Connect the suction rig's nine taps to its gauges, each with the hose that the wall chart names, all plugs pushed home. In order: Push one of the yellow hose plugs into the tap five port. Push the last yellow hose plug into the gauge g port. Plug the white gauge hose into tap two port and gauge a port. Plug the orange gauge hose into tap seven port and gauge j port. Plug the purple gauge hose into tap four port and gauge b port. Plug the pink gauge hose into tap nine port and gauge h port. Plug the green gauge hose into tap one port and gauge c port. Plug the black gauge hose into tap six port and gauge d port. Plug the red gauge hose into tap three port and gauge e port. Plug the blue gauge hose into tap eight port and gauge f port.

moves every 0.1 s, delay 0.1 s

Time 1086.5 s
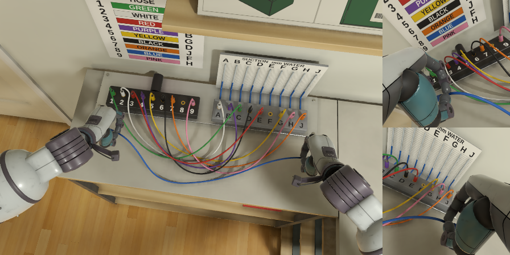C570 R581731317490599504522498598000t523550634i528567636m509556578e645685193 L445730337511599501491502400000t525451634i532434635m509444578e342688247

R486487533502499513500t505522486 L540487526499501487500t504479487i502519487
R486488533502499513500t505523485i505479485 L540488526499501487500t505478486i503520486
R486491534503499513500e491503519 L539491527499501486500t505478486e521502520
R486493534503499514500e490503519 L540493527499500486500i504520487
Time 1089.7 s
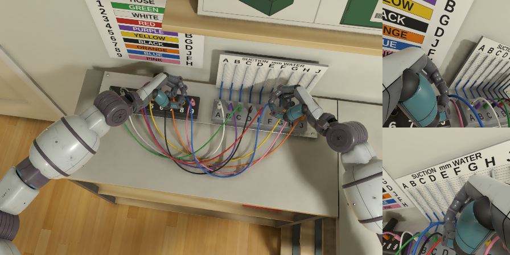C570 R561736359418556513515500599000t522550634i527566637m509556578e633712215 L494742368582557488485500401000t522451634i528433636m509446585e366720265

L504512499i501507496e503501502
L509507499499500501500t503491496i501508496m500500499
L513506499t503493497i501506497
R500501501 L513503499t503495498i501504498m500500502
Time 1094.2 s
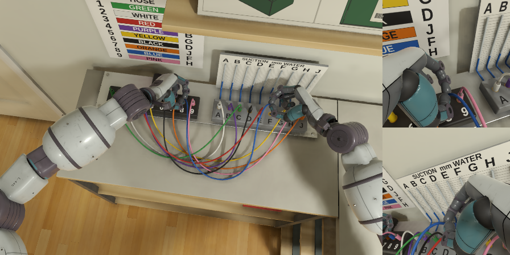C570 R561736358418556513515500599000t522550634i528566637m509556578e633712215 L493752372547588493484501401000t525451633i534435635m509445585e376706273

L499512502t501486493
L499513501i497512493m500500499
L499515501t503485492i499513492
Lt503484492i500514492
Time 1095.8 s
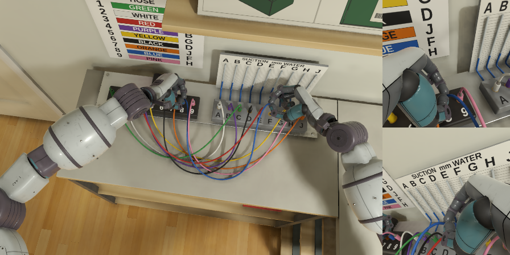C570 R561736358418556513515500599000t522550634i528566636m509556578e633712215 L493751372547588493484500401000t521451633i528434636m509444580e376706273

Lm500500498
L500500500
Lt506477486i504521485
hold
L499501501
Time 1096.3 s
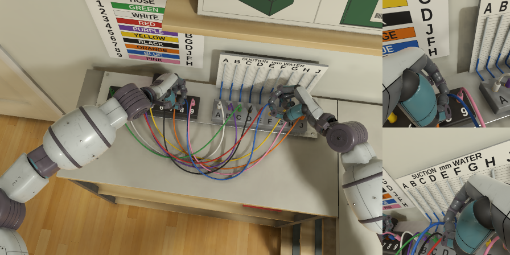C570 R561736358418556513515500599000t522550634i528566636m509556578e633712215 L493751371547588493484500401000t521450634i528434636m509445579e376705273

L500500500
hold
hold
hold
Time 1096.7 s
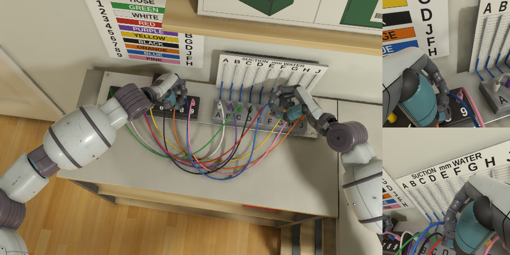C570 R561736358418556513515500599000t522550634i528566636m509556578e633712215 L493751371547588493484500401000t521450634i528434636m509445579e376705273

hold
Lt506481488i504517487m500500501
Lt504492494i501506494m499501506
Lt503504499i499495498m499502510
Lt503508500i499491499m499500508
Lt504509501i499491501m500500504
Lt502508501i499494501m500500504
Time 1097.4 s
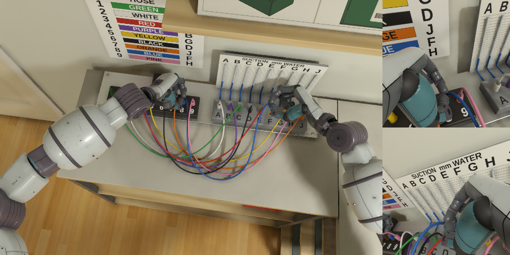C570 R561736359418556513515500599000t522550634i528566636m509556578e633712215 L493751372547588493484500401000t524455633i527428634m508446588e376705273

Lt500502500i500498500m500499505
Lm500499505
L499499501i500501500m500499506
L497495502
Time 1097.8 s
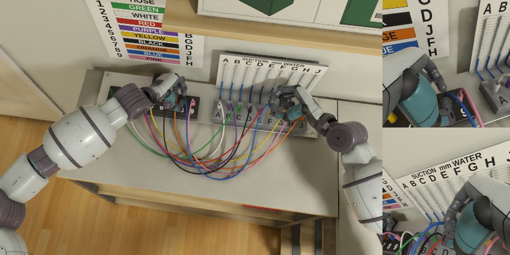C570 R561736358418556513515500599000t522550634i528566636m509556578e633712215 L493750371547588493484500401004t524459633i527424635m509446592e376705273

L495489501500500497500m500499504
L495484500499500492500
L497483499498500487500m500500499
L500484498497500484500m500501498
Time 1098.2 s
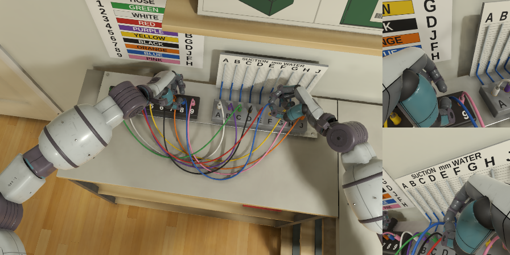C570 R561736359418556513515500599000t522550634i528566636m509556578e633712215 L492745372553584492484500401004t524459633i527425635m509445596e372706271

L504485496497499482500m500501497
L508485495498499482500e491512493
L511487494498500482500e493511494
L513488494498500483500e496515495
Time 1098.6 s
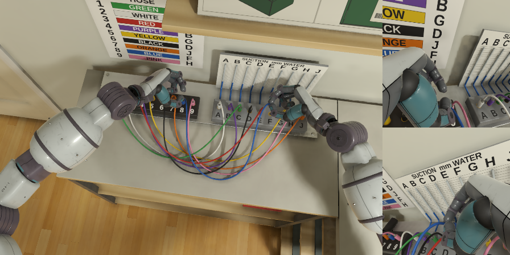C570 R561736359418556513515500599000t522550634i528566636m509556578e633712215 L495737370573568489485500401003t524459633i527425635m509446593e368712268

L510492495498500488500
L505497497499500494500
hold
hold
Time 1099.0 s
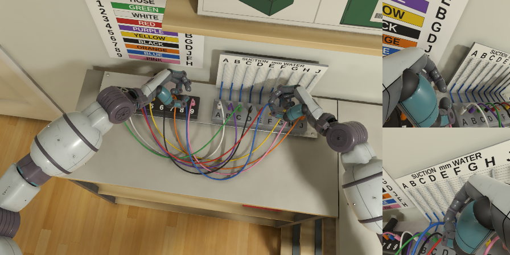C570 R561736359418556513515500599000t522550634i528566636m509556578e633712215 L498734368581557488485500401003t524459633i527425635m509446593e368715268

R501501499
R504507498498500499500
R508513496497500498500
R508516496496500498500
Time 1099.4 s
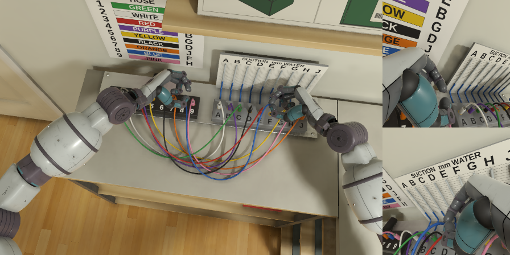C570 R562738358419557512515502599000t522550634i528566636m509556578e634713215 L498734368582556488485500401003t524459633i527425635m509446593e368715267

R506518497497500498500
R503519498498500498500
R501519499
R495513501
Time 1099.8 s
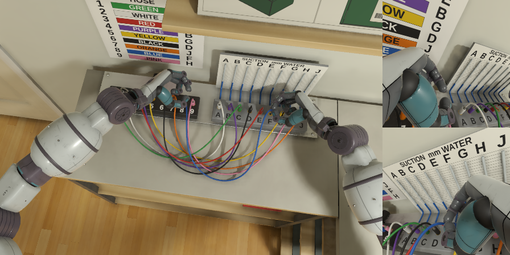C570 R565746356420560509515505599000t522550634i528566636m509556578e633715214 L498734368582556488485500401003t524459633i527425635m509446593e368715267

R490508502t504513493i502488493m500500501e497499504
R487506502t505515491i503486491
R488504502t505517490i503484490
R493504501t506519488i504483488 L500501501
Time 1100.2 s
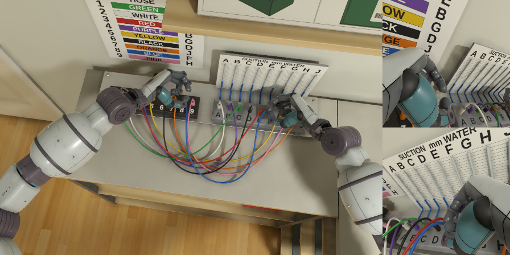C570 R561749357421560509515505599000t521550634i527566636m509556578e632715216 L498734368582556488485500401003t524459633i527425635m509446593e368715267

R500502501
Rt504515491i502487491
R501501500t505517490i503485490
Rt505519488i503483488
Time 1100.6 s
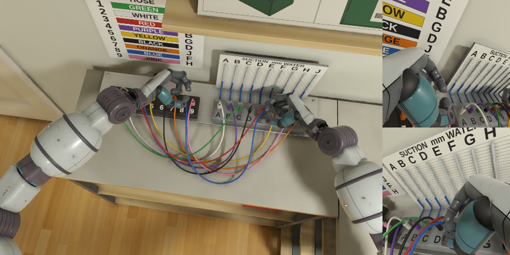C570 R560749357420560509515505599000t522550634i528566636m509556578e632715216 L498734368582556488485500401003t524459633i527425635m509446593e368715267

Rt505521487i503481487
Rt506523485i504479485
hold
hold
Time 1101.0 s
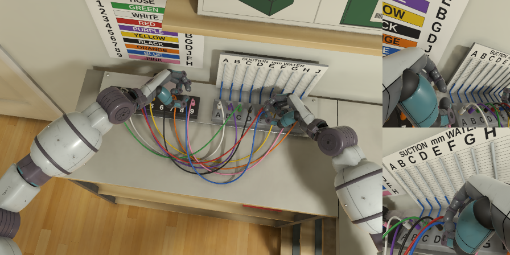C570 R560749357421560509515505599000t522550634i528566636m509556578e632715216 L498734368582556488485500401003t524459633i527425635m509446593e368715267

R501501501
R501504501
R501507501
R502508501
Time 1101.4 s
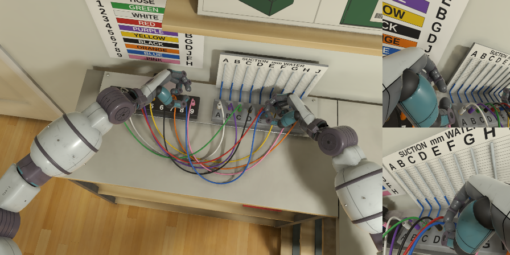C570 R560750357421560509515505599000t522550634i528566636m509556578e632716216 L498734368582556488485500401003t524459633i527425635m509446593e368715267

R503506501
R503506501499500500500
R504506501
R504506502
